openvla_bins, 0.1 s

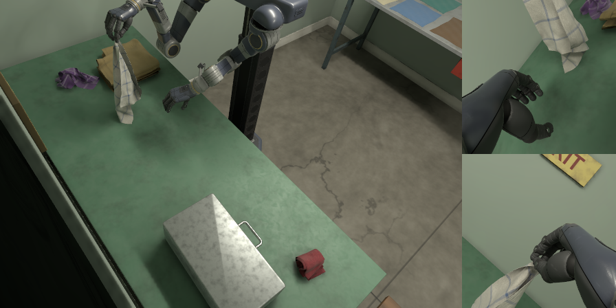R -445 -451 1304, -38 87 33, -36 19 -91, 0, tips 16 50 120, 23 55 124, 3 56 124, -13 52 122, -28 54 110. L -243 -208 1464, -29 59 75, 94 4 33, 50, tips 15 -15 124, 21 -79 125, 4 -79 125, -13 -80 121, -27 -82 110. Base. Camera 2041, 10 -59 -80

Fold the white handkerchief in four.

129 130 127 128 128 128 0 128 128 128 128 128 128 128 128 128 128 128 128 128 128 128 129 130 127 128 128 128 133 128 128 128 128 128 128 128 128 128 128 128 128 128 128 128 128 125 128
